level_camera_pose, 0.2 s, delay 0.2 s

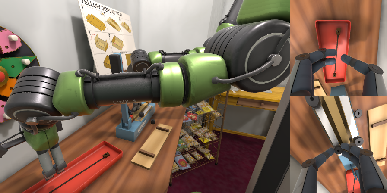R -62 297 613, 5 100 -4, 78 -6 -62, 16, tips 0 -19 146, 12 14 147, -12 15 147. L -235 304 276, -5 100 4, -76 -7 65, 9, tips 0 14 129, 12 -13 131, -12 -13 131. Base. Camera 382, 1 35 94, 100 -2 0
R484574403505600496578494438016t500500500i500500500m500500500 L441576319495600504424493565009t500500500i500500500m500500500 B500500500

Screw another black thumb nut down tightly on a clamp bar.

R485574403500600495491495401000t500530484i500481490m500478490 Lt500501500i500500499m500501499
